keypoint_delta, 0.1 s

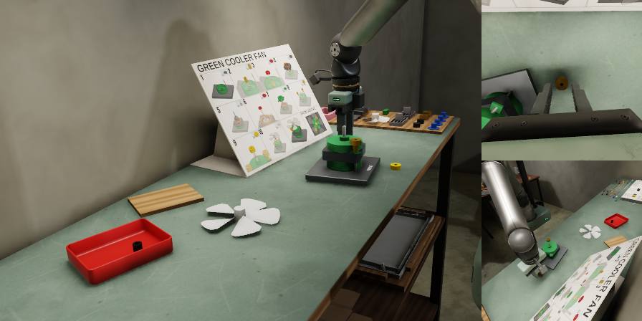R 251 354 1180, 0 100 0, 56 0 83, 33. Base. Camera 404, -2 33 95, 100 7 0

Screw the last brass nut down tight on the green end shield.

R500506500500500500500500500 B500500500
